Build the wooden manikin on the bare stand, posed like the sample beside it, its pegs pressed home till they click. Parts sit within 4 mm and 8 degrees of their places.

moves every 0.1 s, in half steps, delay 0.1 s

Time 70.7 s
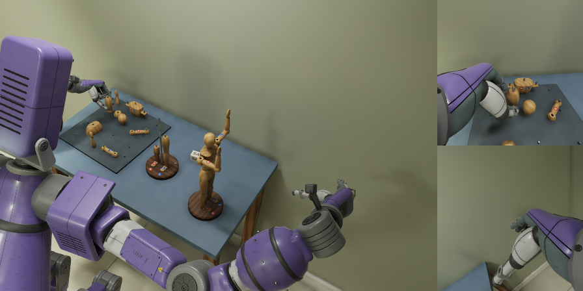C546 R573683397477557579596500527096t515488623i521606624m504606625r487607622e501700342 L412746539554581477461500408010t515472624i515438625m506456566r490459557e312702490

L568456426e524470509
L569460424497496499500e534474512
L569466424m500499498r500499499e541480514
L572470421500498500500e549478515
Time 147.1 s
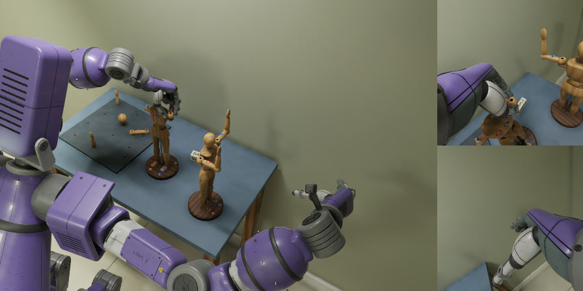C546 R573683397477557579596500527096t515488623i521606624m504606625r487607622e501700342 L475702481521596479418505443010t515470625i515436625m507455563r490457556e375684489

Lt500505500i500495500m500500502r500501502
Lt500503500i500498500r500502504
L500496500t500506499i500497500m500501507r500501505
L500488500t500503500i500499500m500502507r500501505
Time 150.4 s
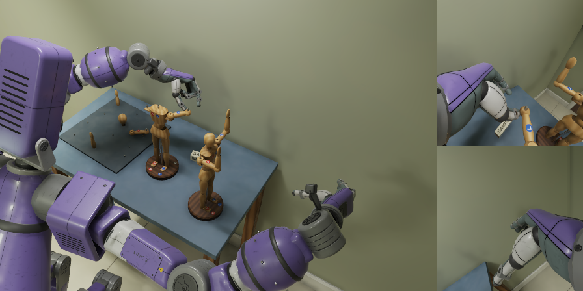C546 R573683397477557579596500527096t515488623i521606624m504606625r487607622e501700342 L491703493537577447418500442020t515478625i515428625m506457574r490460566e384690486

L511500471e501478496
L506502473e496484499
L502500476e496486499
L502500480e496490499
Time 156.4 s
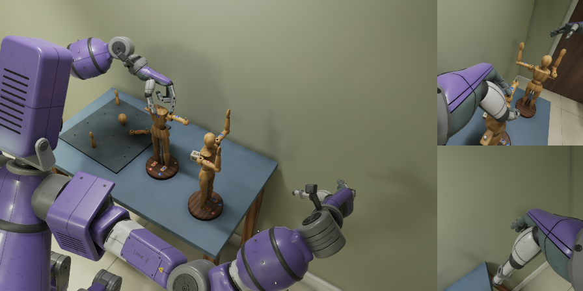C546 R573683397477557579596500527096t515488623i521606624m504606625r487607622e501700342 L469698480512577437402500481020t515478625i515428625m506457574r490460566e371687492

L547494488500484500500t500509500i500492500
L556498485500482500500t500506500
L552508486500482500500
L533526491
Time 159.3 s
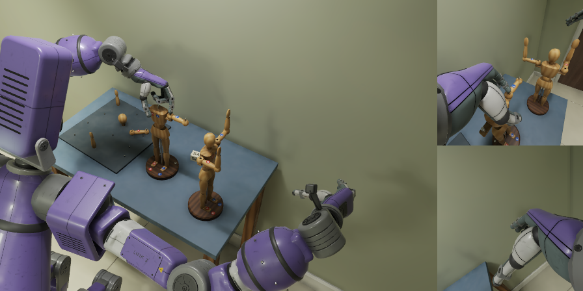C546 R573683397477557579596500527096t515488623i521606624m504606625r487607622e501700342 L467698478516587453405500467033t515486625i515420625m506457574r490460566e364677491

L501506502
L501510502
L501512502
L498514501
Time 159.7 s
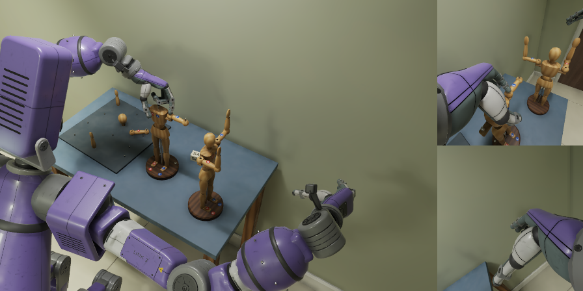C546 R573683397477557579596500527096t515488623i521606624m504606625r487607622e501700342 L467699479516587453405500467033t515486625i516420625m506457574r490460566e364678491

L498520501
L500524500i498500500
L501526502i498500500
hold
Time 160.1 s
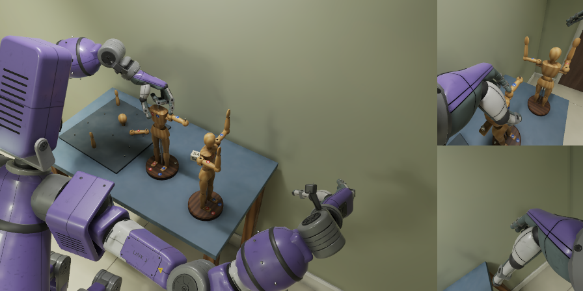C546 R573683397477557579596500527096t515488623i521606624m504606625r487607622e501700342 L467700479519586453406502467033t515486625i517420625m506457574r490460566e363679492

Li497499500
hold
Li496499500
L502520499
L502504499i495499501
L499486504
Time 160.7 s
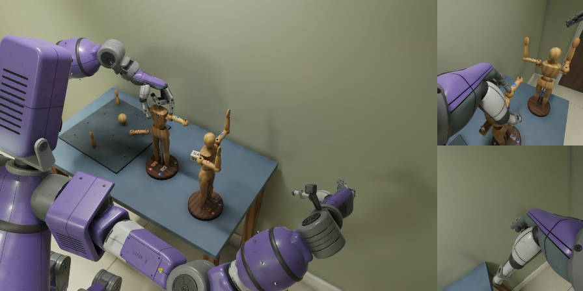C546 R573683397478557579596500527096t515488623i521606624m504606625r487607622e501700342 L467700479519586453406503467033t515487625i517421625m506457574r490460566e363679492

L493478523i496498500
L484480548t500497500i499503500
L469490570498498501500t500491500i502508500e483504506
L457502584498496501500t500496500i502506500e472510510
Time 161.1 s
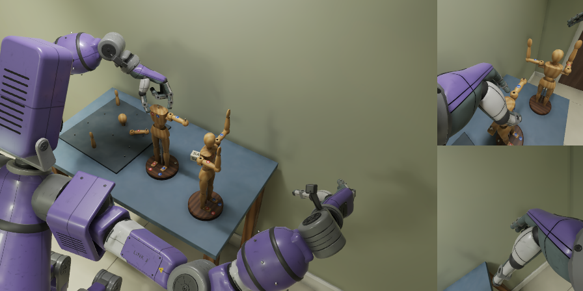C546 R573683397477557579596500527096t515488623i521606624m504606625r487607622e501700342 L465697484517587453405500467033t515486625i513420626m506457574r490460566e363679491

L445522582497494499500t500493499i502508499m500500499e453526516
L436544574497490499500t500499500m500499500e439536520
L431554565497490499500t500496500i500505500e431538519
L430560562496490499500t500497500e433540514
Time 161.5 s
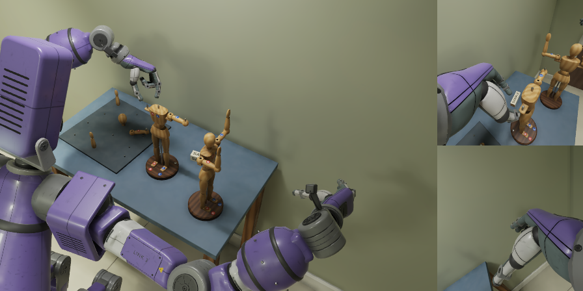C546 R573683397477557579596500527096t515488623i521606624m504606625r487607622e501700342 L453702502520586452407501462021t515479624i516429625m506457574r490460566e351685495

L428562556496490499500i500503499
L427566548497488499500t501491498i501510498m500500498r500499498
L426568538497490499500t500499500i499500500m500500501r500500501
L424570530497490499500i499497501m500500501r500500501
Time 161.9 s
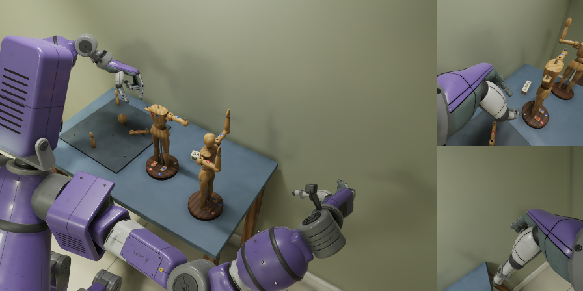C546 R573683397477557579596500527096t515488623i521606624m504606625r487607622e501700342 L437716513525584452411501455012t516473623i516436624m506456573r490460565e335695496

L420574521497490499500e418538488
L424572511497492499500e422532482
L422576505496492499500
L422576501497494499500
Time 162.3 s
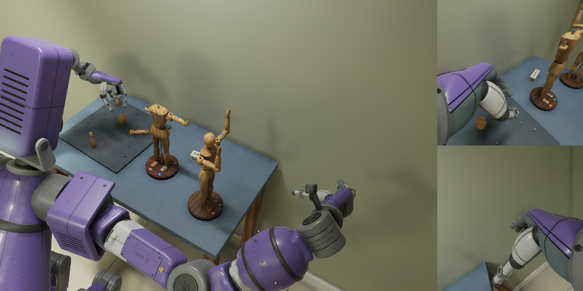C546 R573683397477557579596500527096t515488623i521606624m504606625r487607622e501700342 L421731516529583452414501449016t515475624i515431626m506456574r490460566e318703492

L422578499497494499500
L423574498497492499500
L423574498498492501500
L426572500498494501500e445522464
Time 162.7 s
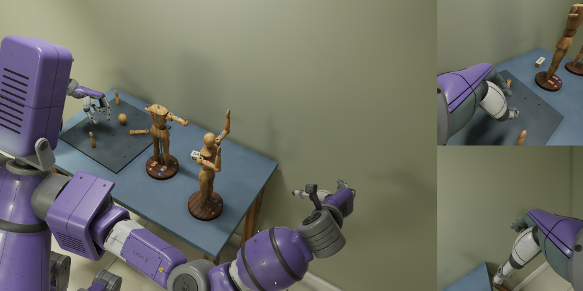C546 R573683397477557579596500527096t515488623i521606624m504606625r487607622e501700342 L406745516533582452417501445016t515475624i515431626m506456574r490460566e307709487

L439562500497494499500e458514470
L456544500497496499500
L478522499
L494506500
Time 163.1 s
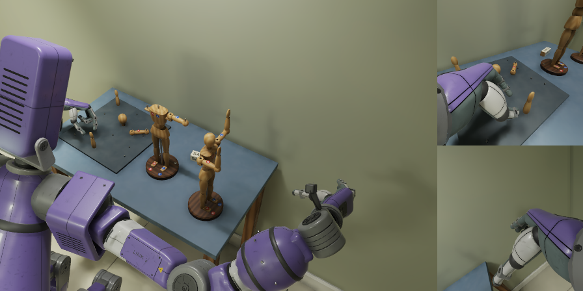C546 R573683397477557579596500527096t515488623i521606624m504606625r487607622e501700342 L393759515535581452419500441016t515475624i515431626m506456574r490460566e298713480

hold
hold
L507506489
L516514478
L520520472
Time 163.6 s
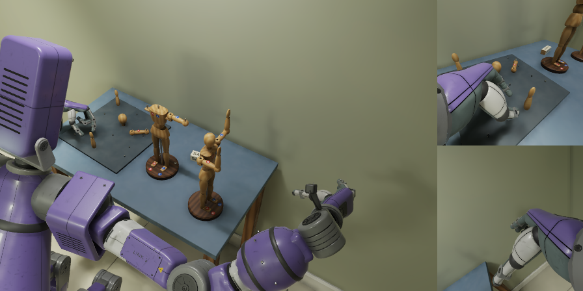C546 R573683397477557579596500527096t515488623i521606624m504606625r487607622e501700342 L393759515535581452419500441016t515475624i515431626m506456574r490460566e297713480

L523520469t500497500i500504500
L520518472501500502500t500495500i500506500
L517514475i500506500
L510508486t500496500i501506500
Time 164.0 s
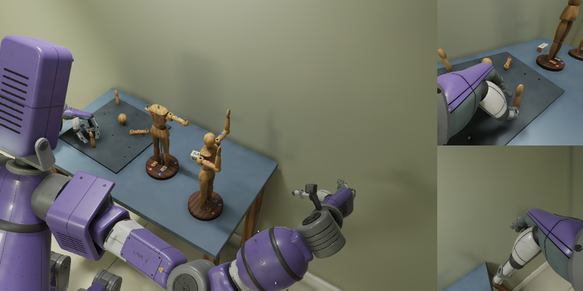C546 R573683397477557579596500527096t515488623i521606624m504606625r487607622e501700342 L398764508534581453419500441011t515472624i515435626m506456574r490460566e298715480

Lt500496500i501506500
L500500500i501506500
Lt500501500i500503500
Lt500495499i501507498m500500499r500500499
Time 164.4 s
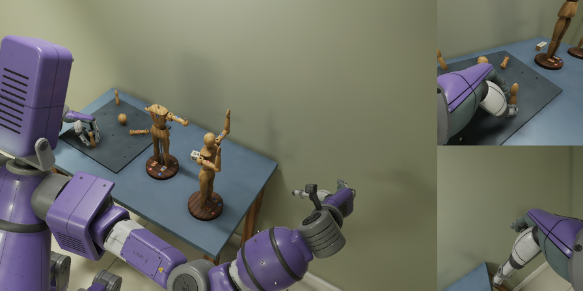C546 R573683397477557579596500527096t515488623i521606624m504606625r487607622e501700342 L399764507534581453419500441006t515469625i516440626m506456574r490460566e298715480

Lt501489497i502511496m500500497r500500497
Lt501485495i502514494
Lm500500497r500500497
L500496500t501485495i502514495m500500497r500500497
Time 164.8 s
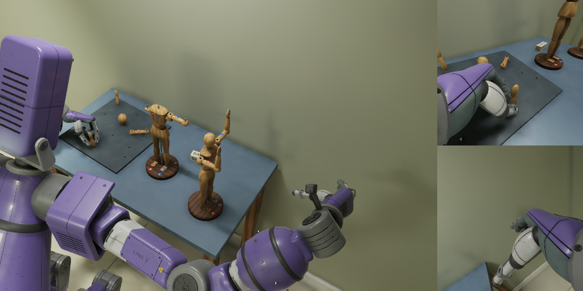C546 R573683397477557579596500527096t515488623i521606624m504606625r487607622e501700342 L399764507534581453419500441004t515468624i516442626m506456572r490460564e298715480

L500474500m500500497r500500497
L500444500m500500497r500500497
L500414500e494464500
L503396497i502515495m500500497r500499497e494458500
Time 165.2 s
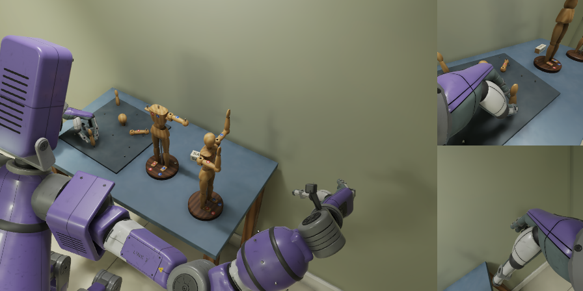C546 R573683397477557579596500527096t515488623i521606624m504606625r487607622e501700342 L399756507534581453419500441004t515468624i516442626m506456568r490460560e297711480

L514392487e504458507
L529396473498498501500
L547410457m500500497r500499499
L559420444500498500500
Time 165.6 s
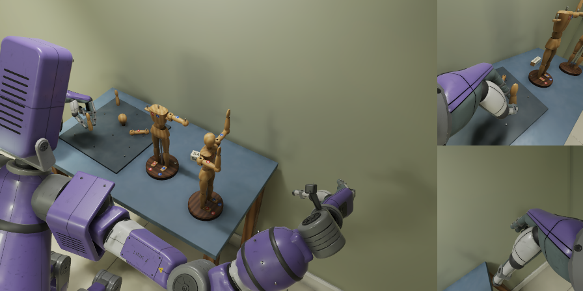C546 R573683397477557579596500527096t515488623i521606624m504606625r487607622e501700342 L402737504534581453420499441004t515468624i516442626m506456566r490459557e298704481

L566432438
L569432436499498498500m500499499r499499499e546456524
L572434438e554446524
L572436440500498500500e563448523
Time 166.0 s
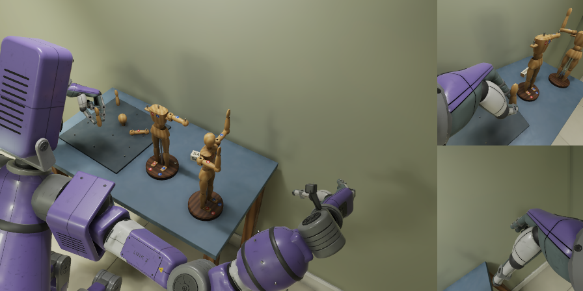C546 R573683397477557579596500527096t515488623i521606624m504606625r487607622e501700342 L417719490535581453420499439004t515468624i516442626m506455563r490457556e309693487

L578440444500498500500e571450522
L586442450e585448520
L594448460499496498500e594448515
L599454469e600452508
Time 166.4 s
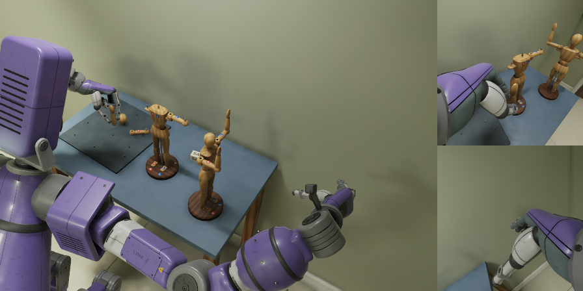C546 R573683397478557579596500527096t515488623i521606624m504606625r487607622e501700342 L432708480535581453421499439005t515468624i516442626m506455563r489457556e322685491

L604462477e606458502
L607468485500498500500
L611470490
L612474494499496498500
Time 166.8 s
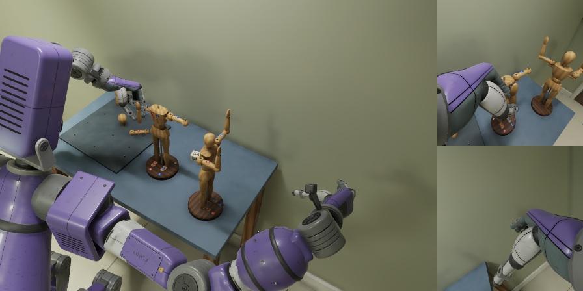C546 R573683397478557579596500527096t515488623i521606624m504606625r487607622e501700342 L458699475536581454422499437005t515468624i516442626m506455563r489457556e350675492

L611474496501496497500e606482475
L608474495501496497500e605484467
L589478495e586488467
L565486499
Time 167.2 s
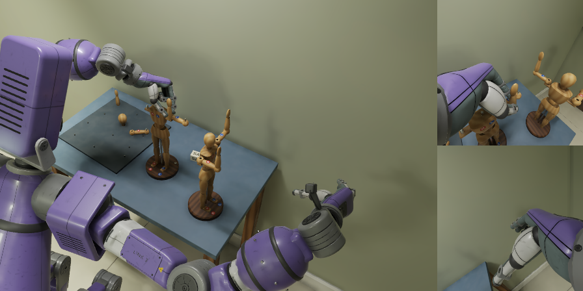C546 R573683397478557579596500527096t515488623i521606624m504606625r487607622e501700342 L480693474537581454423499436005t515468624i516442626m506455563r489457556e372672486

L535492503
hold
hold
hold
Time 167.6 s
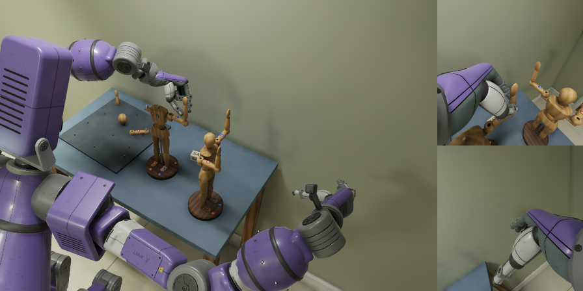C546 R573683397477557579596500527096t515488623i521606624m504606625r487607622e501700342 L487692474538581455424500435005t515468624i516442626m506455563r489457556e376672484

hold
L501502504501504502500
L502504506501510502500
L501510504
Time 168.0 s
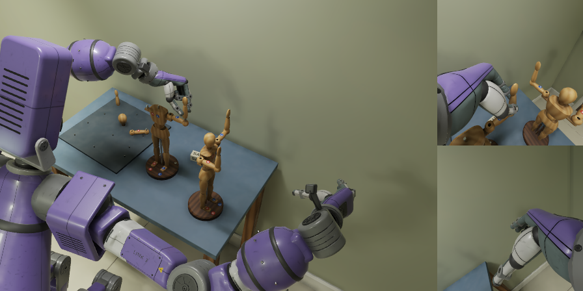C546 R573683397477557579596500527096t515488623i521606624m504606625r487607622e501700342 L487692474537581455423500436005t515468624i516442626m506455563r489457556e377672484

L501514502500504500500
L500516500
L500518500
hold
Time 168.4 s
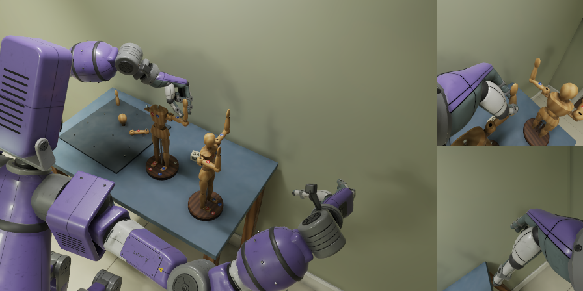C546 R573683397477557579596500527096t515488623i521606624m504606625r487607622e501700342 L487695475535581453420499439005t515468624i516442626m506455563r489457556e377675485

hold
hold
L500504500t500493498i501508497
L500506500t501500500i500501500
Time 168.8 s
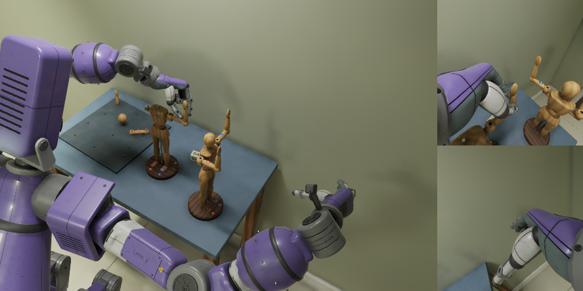C546 R573683397477557579596500527096t515488623i521606624m504606625r487607622e501700342 L487696475535581453421499439005t515468624i516442626m506455563r489457556e377675485

L500508500t500501500i500499500
L500510500t500501500i500498500
Lt499502500i500498500
Lt499502500i499497500
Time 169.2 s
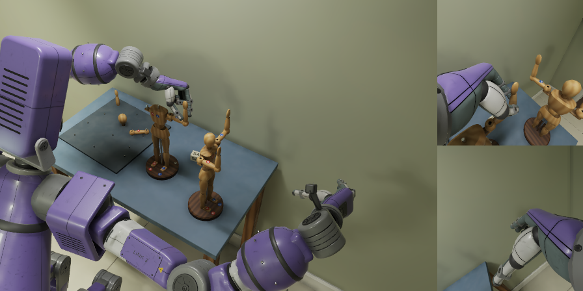C546 R573683397477557579596500527096t515488623i521606624m504606625r487607622e501700342 L487697475535581453421499439008t516470624i516440626m506455563r489457556e377676486

L500500500t499508500i499490500m500502503r500501504
Lt499506500i499492499m500501504r501502506
Lt500503500m500501507r501503507
Lt500499500r500501505
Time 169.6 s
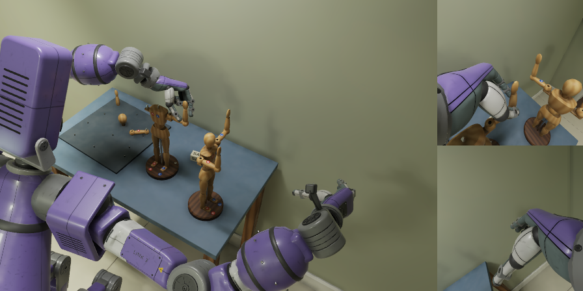C546 R573683397477557579596500527096t515488623i521606624m504606625r487607622e501700342 L487697475535581453421499439018t515476624i515432625m506456566r490459561e377676486

Lm500500502r500500504
L500498500500494500500m500500502
L499498498500490500500m500500502
L497494497499484498500
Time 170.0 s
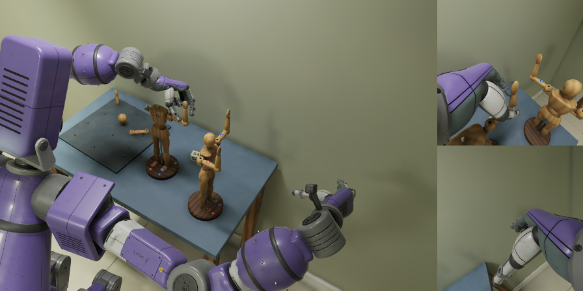C546 R573683397477557579596500527096t515488623i521606624m504606625r487607622e501700342 L487697475535581454421499438017t515475624i515431625m507456570r490460565e377676486

L497494497499480498500t500498500i500502500m500500503
L497496497500482500500t500495500i500504500
L499496498500488500500
L500498500500492500500t500496500i500504500
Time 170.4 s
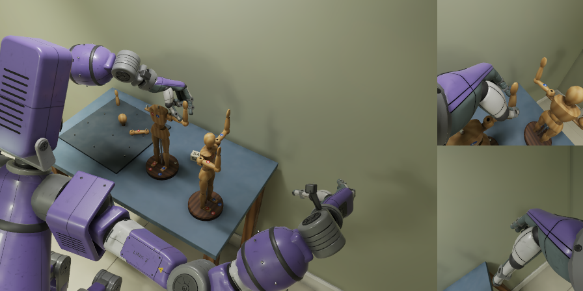C546 R573683397477557579596500527096t515488623i521606624m504606625r487607622e501700342 L487696474542581458430499429014t515473624i515432625m507457573r490459566e375671484

Lt500496500i501504500
Li501504500
Lt500496500i501504500
Lt500496500i500504500
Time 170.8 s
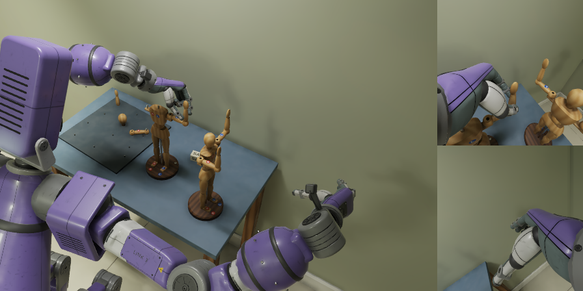C546 R573683397477557579596500527096t515488623i521606624m504606625r487607622e501700342 L487696474543581460432500426006t515468624i516437625m507457574r490459566e375670484

Lt500501500i500502500
Lt500495498i500504498
Lt500490497i501509497m500500497r500500497
L500500500502502499500t501485495i502512496
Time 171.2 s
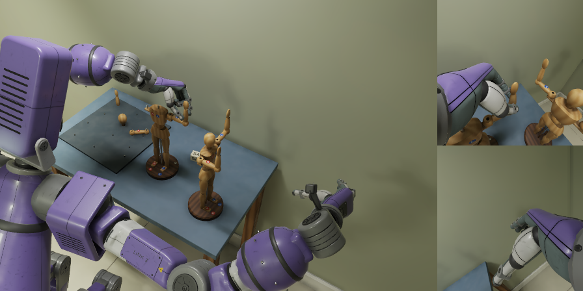C546 R573683397477557579596500527096t515488623i521606624m504606625r487607622e501700342 L487696474543581460432500427005t515468624i516439625m507457574r490459566e375670484

L500500500501506497500i502512496m500500497r500500497
L500500500501512496500i502512496m500500497r500500497e494508506
L499502503501514496500m500500497
L499502503503514495500m500500497r500500497
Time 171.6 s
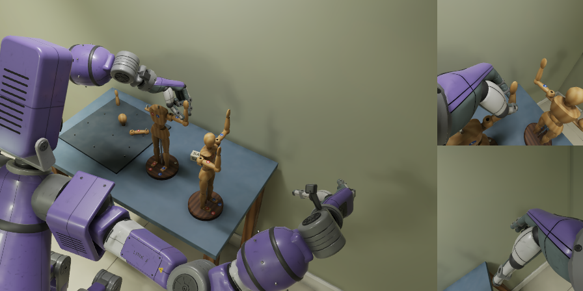C546 R573683397477557579596500527096t515488623i521606624m504606625r487607622e501700342 L487696474542580458429501430003t516466624i516440625m507456570r490459562e374671485

Lm500500497r500499497
hold
Lm500500497r500499498
hold
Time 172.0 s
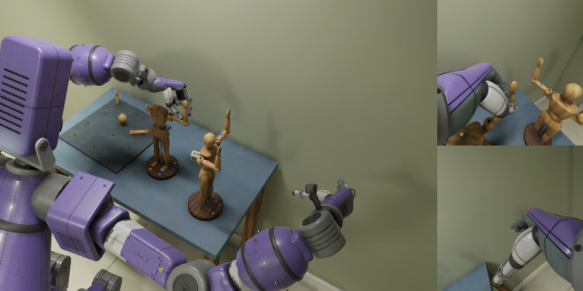C546 R573683397477557579596500527096t515488623i521606624m504606625r487607622e501700342 L486696474542580457425504434003t516466624i516440625m507456566r490458558e374673486

Lm500500497r500499498
L500500500500506500500
L502500499500510500500t500490497i501509497m500499499
L503502501t500497499i500503499m500500501r500500501
L500506500t500501500i500499500r500501501
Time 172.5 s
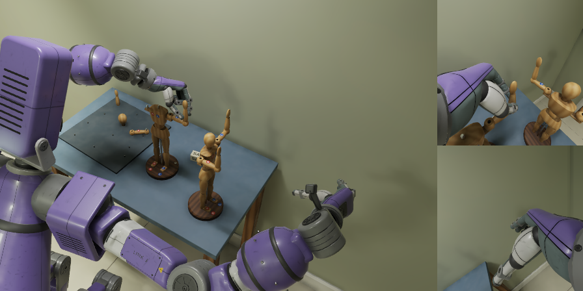C546 R573683397477557579596500527096t515488623i521606624m504606625r487607622e501700342 L487696474540580455422504437003t516466624i516440625m507456563r490457556e374675486

L500508500t500501500i500499500
L500508500t500502500i500498500
Lt500502500i500498500
L500502500t500506500i500494500m500500502r500500502
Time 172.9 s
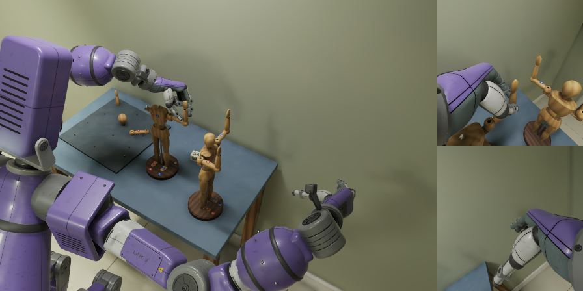C546 R573683397477557579596500527096t515488623i521606624m504606625r487607622e501700342 L487697474540580455422504438006t516468624i516438625m507456564r490458557e374675487

Lm500499504r500501505
Lt499505500m500500504r500501505
Lm499500506r500501506
Lm499500505
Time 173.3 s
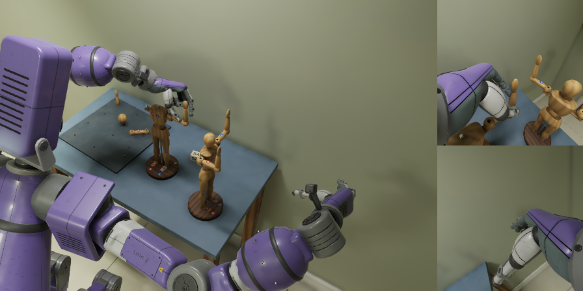C546 R573683397477557579596500527096t515488623i521606624m504606625r487607622e501700342 L487698474540580455422504438015t516474624i516432625m507456568r490459561e374676487

Lm500500502r500500503
L500498500499496503500m500500502
L500496500499490503500i499500500m500500502r500500501
L499494498499484504500
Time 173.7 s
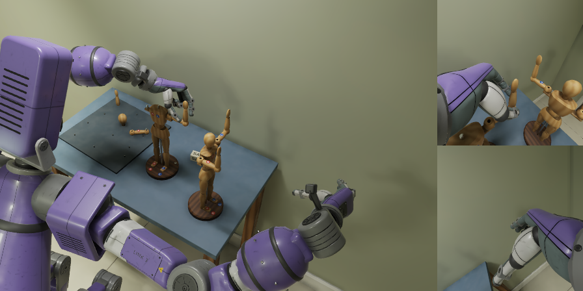C546 R573683397477557579596500527096t515488623i521606624m504606625r487607622e501700342 L487697474540580455423503437016t515475624i516432625m506456572r490460565e374675486

L499492498499480504500t500498500i500501500
L501494497499482504500t500496500i500504500m500500501
L500496500499486503500
Lt500497500i500504500
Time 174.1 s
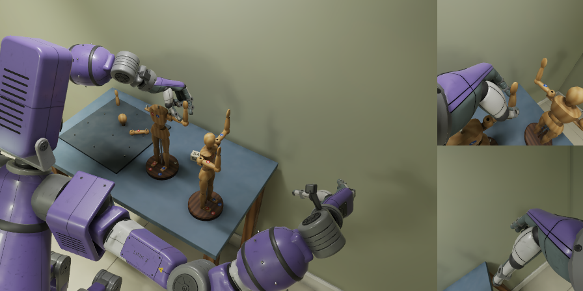C546 R573683397477557579596500527096t515488623i521606624m504606625r487607622e501700342 L487696474543581460432500427013t515472624i515433625m506456574r490460566e375670484

Lt500497500i500504500
L500500500t500497500i500504500
Lt500497500i500504500
Lt500497500i501504500
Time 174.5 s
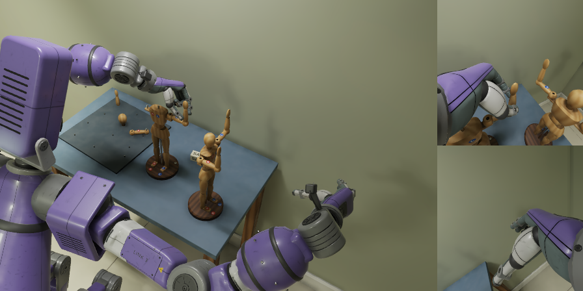C546 R573683397477557579596500527096t515488623i521606624m504606625r487607622e501700342 L487696474544581461433500426007t515469624i515438625m506456574r490460566e375669483

Lt500497500i501505500
Li500503499
Lt501492497i501508497m500500497r500500498
Lt501487495i502512495r500500497
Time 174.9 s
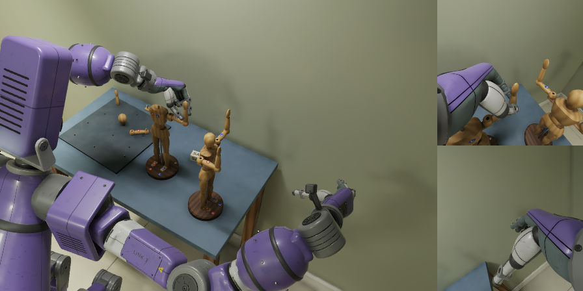C546 R573683397477557579596500527096t515488623i521606624m504606625r487607622e501700342 L487696474544581461433500426005t515468625i516440626m506456574r490460566e375669483

L500500500500506500500t501487496m500500497
L501500502500512500500t501486496i502512496m500500497r500500497
L501500504497516499500m500500497r500500497
L501502502497516499500m500500497
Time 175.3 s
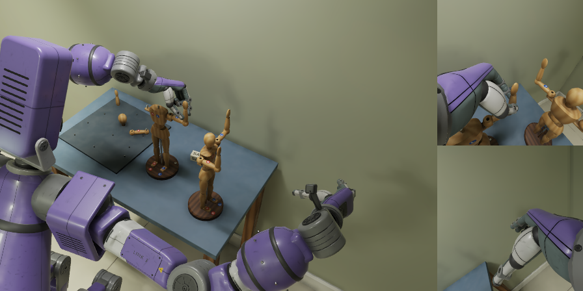C546 R573683397477557579596500527096t515488623i521606624m504606625r487607622e501700342 L487696474542581459430500428004t516467624i516441625m506456571r490460563e375671484

L501502502499516498500t501487496m500500497r500500497
L503500501499516498500
Lm500500497r500499497e503506501
hold
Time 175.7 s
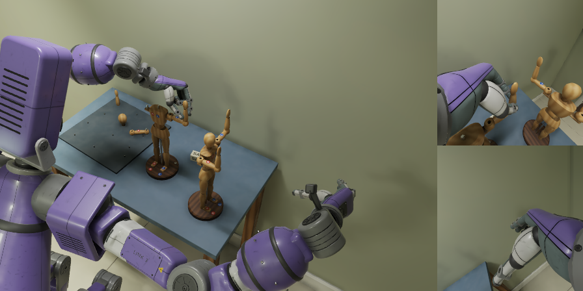C546 R573683397477557579596500527096t515488623i521606624m504606625r487607622e501700342 L487696474538580453422500437003t516466624i516441625m507456567r490460559e376676486

Lm500500497r500499498
hold
L500500500500502500500
L500500500500506500500m500499499r500498499
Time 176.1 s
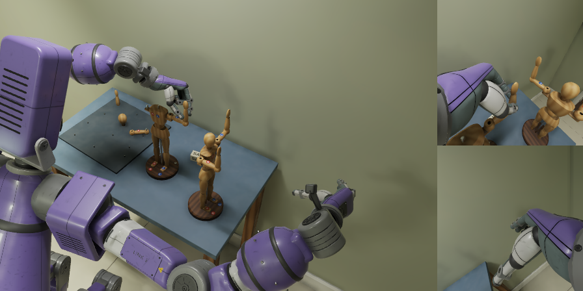C546 R573683397477557579596500527096t515488623i521606624m504606625r487607622e501700342 L487696474537580453421500438003t516466624i516441625m507456564r490458556e376675486

L501500502500510500500t500491497i501510497r500499500
L501504502t500497499i500503499m499500500
L502506499t500501500i500499500m500501501r500501501
L502508499t500501500r500501500
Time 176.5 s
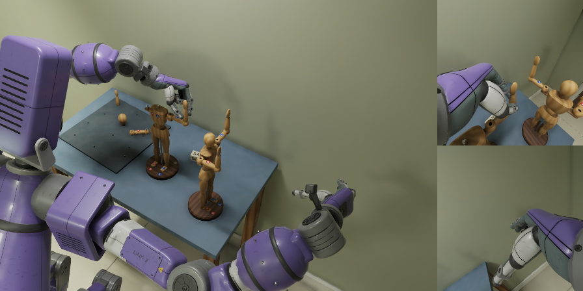C546 R573683397477557579596500527096t515488623i521606624m504606625r487607622e501700342 L487696475535580451418500442005t516467624i516440625m506455563r490457556e377677486

L500508500t500502500i500498500
L500506500t500502500i500498500
Lt500505500i500494500m500500501r500501502
L500500500t499505500i499494500m500499504r500501505
